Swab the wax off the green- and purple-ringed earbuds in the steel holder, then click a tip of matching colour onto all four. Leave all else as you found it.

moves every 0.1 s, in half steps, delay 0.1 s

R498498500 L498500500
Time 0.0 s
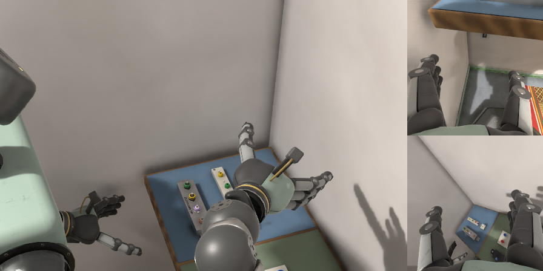C542 R534682436540529587578539451126t500425645i523574647m500574647r477574647e526713329 L455798494578550537541503409126t500576645i523426647m500426647r477426647e330734450

R498494500 L498494500
R496484500e500484500 L498482500e500484500
R496468500e498470500 L498468500e500468500
R496454500e500458500 L498458500e500458500
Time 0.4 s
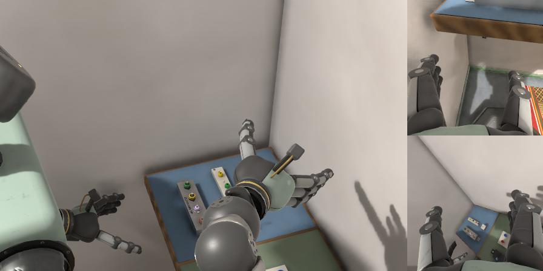C542 R534678436540529587578540451126t500425645i523574647m500574647r477574647e526709329 L455794494578550537541504409126t500576645i523426647m500426647r477426647e330730450

R498446500e504448502 L498448500e498454500
R498448500e504450502 L498448500e498456500
R498456500e502456500 L498456500e500458500
R496460500e500460500 L498460500e500460500
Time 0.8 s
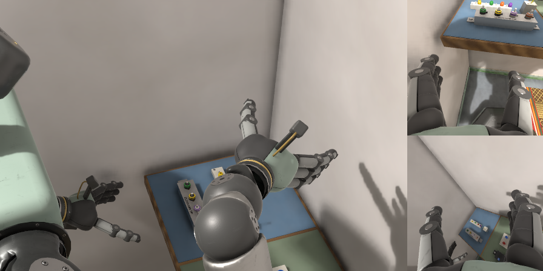C542 R535667436540529587578539451126t500425645i523574647m500574647r477574647e527699330 L455784494578550537541504409126t500576645i523426647m500426647r477426647e329721450

R496458498e500462500 L498460500e500460500
R498460498e498462500 L498460500e500460500
R498458500e500460500 L498458500e500460500
R498458500e500460500 L500460500e500462500
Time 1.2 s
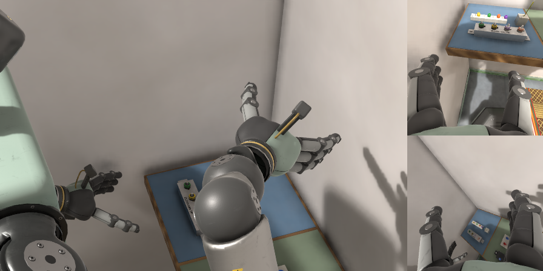C542 R535659436540529587578539451126t500425645i523574647m500574647r477574647e527690330 L455775494578550537541504409126t500576645i523426647m500426647r477426647e329712449

R496466500e496468498 L498468500e502464500
R496484500e494484497 L498484500e504476500
hold
hold
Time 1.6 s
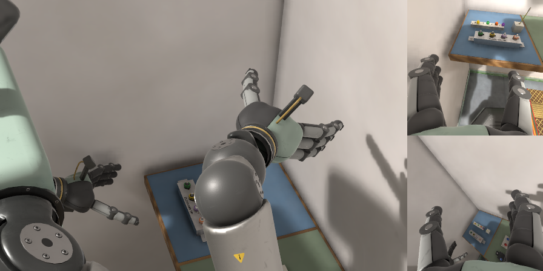C542 R534654436540529587578540451126t500425645i523574647m500574647r477574647e526686329 L455771494578550537541504409126t500576645i523426647m500426647r477426647e330707450

hold
hold
hold
B498495504
B493484513
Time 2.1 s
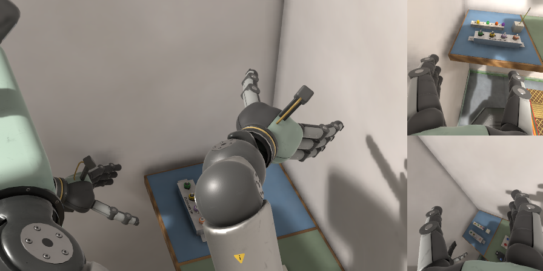C542 R534654436540529587578539451126t500425645i523574647m500574647r477574647e527686329 L455771494578550537541503409126t500576645i523426647m500426647r477426647e330707448

B488469524
B484457533
B482453536
B483457533
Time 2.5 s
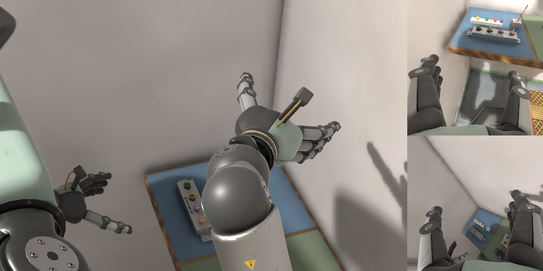C542 R533654428532529590582540459126t500425645i523574647m500574647r477574647e534686322 L448771479574550544549504413126t500576645i523426647m500426647r477426647e328706423

B487467526
B493482515
hold
R495498515
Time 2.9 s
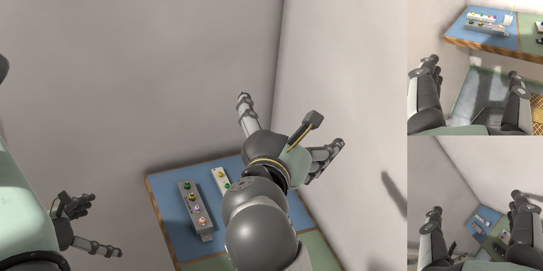C542 R532654424527528592584540463126t500425645i523574647m500574647r477574647e540685319 L445770470572550548554504416126t500576645i523426647m500426647r477426647e327707410

hold
hold
hold
hold
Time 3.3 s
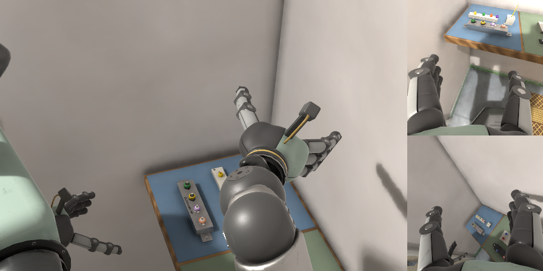C542 R532654426527529592584540463126t500425645i523574647m500574647r477574647e539686319 L445771472572550548553503415126t500576645i523426647m500426647r477426647e328707410

hold
hold
hold
hold
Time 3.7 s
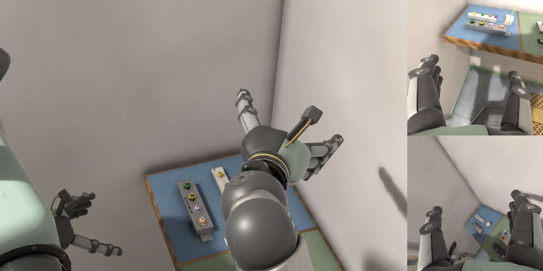C542 R532654426527529592584540463126t500425645i523574647m500574647r477574647e539686319 L445771471572550548553503415126t500576645i523426647m500426647r477426647e328707410

Li500498499r500498499
Li500491496r500491496
Li500483491r500483491
Li500481489r500481489
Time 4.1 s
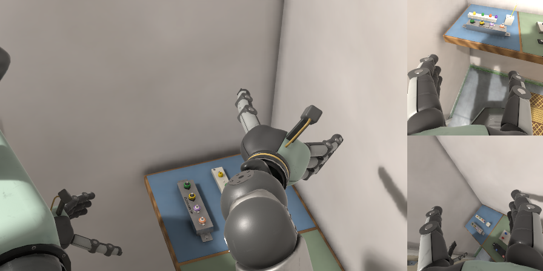C542 R532654425527529592584540463126t500425645i523574647m500574647r477574647e539686319 L445771471572550548553504415126t500576645i523421645m500426647r477421645e328707410

Li500480487r500480487
Li500486490r500486490
hold
hold
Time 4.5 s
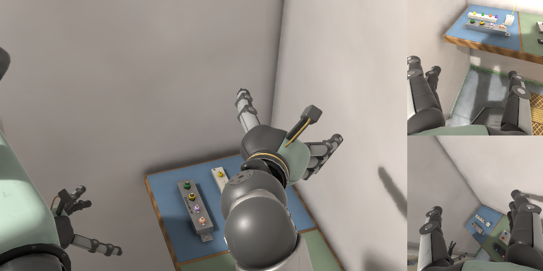C542 R532654425527529592584540463126t500425645i523574647m500574647r477574647e539686319 L445771471572550548553504415126t500576645i523399631m500426647r477399631e328707410

Li500498498r500498498
L502498500498500500500t500496500i500498498m500504500r500498498
L508498499496500500500t500493500m500507500
L516496498494500501500t500490500m500510500
L524494498490500501500t500490500m500510500
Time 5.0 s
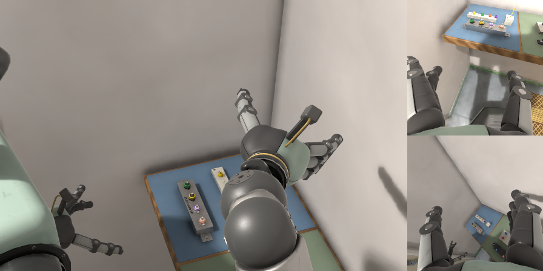C542 R532654425527529592584540463126t500425645i523574647m500574647r477574647e539686319 L447771471572552546553502415118t500569645i523399631m500433647r477399631e329708410

L534492497488502501500t500491500i500498498m500510500r500498498
L540492496490502501500t500492500m500510500
L542490498490502503500t500494500m500511500
L542490496490504503500t500494500m500511500
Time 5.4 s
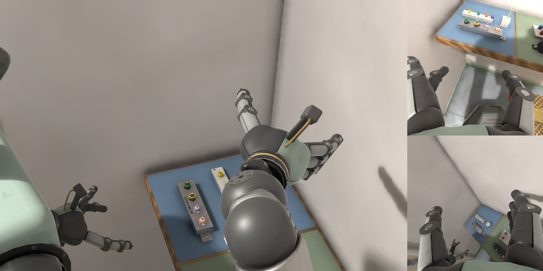C542 R532654426527529592584540463126t500425645i523574647m500574647r477574647e539686319 L455770471572556542553496415098t500560646i523400631m500444647r477400631e334715412

L544490496490504503500t500494499m500511498
L542492498490504505500t500493499m500511494
L544490498490504505500t500492499m500511489
L544490496490504505500t500491500m500511487
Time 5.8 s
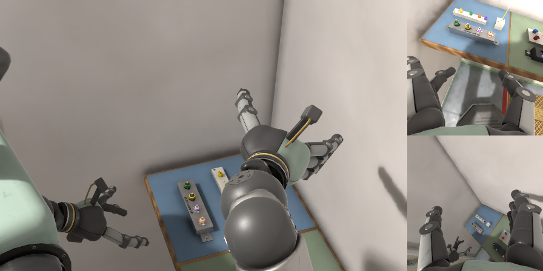C542 R532654425527529592584540463126t500425645i523574647m500574647r477574647e539686319 L465768470571561536551491414077t500553645i523400631m500459643r477400631e342724416

L544490496493504507500t500491497m500510490
L542492498495506509500t500491494m500510494
L544490498495506509500t500491490m500510497
L544490498495504509500t500491488m500509499
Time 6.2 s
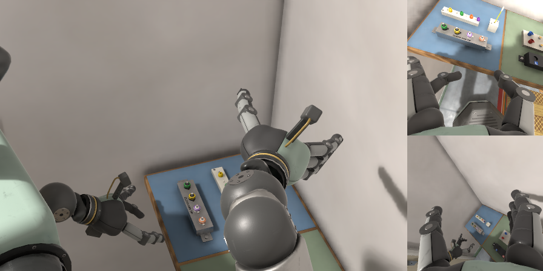C542 R532654425527529592584540463126t500425645i523574647m500574647r477574647e539686319 L475766470569566530548489413053t500543642i523400631m500472631r477400631e353732419

L544490498495504509500t500490489m500505500
L544490496497504508500t500490493m500505500
L544490496497504510500t500492497m500504500e567530524
L544488496497502510500t500493499e567530546
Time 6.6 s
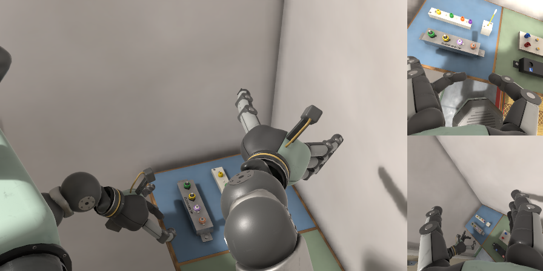C542 R532654425527529592584540463126t500425645i523574647m500574647r477574647e539686319 L486764469564573525546490412031t500529629i523400631m500480631r477400631e367739422

L544488496499502510500t500494500m500502500e568530578
L544488494499502512500t500494500e569524612
L542488494501502512500e576512643
L542486496501500512500t500496500e585496659
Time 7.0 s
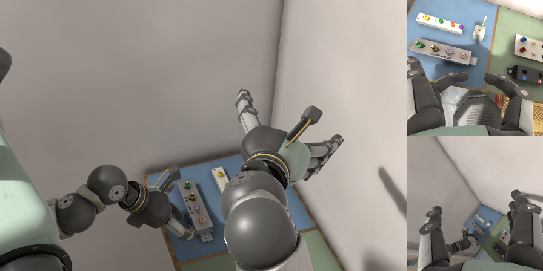C542 R532654425527529592584540463126t500425645i523574647m500574647r477574647e539685319 L497761467558578524545494411023t500523629i523400631m500482631r477400631e382744445

L536490499501500512500t500499500m500503499e586480646
L530488499501498512500t500494497i500500499m500512494r500500499e578468619
L522490498501498510500t500498500i500498498m500499500r500498498e562470582
L514490497501500508500i500496496m500497501r500496496e547478550
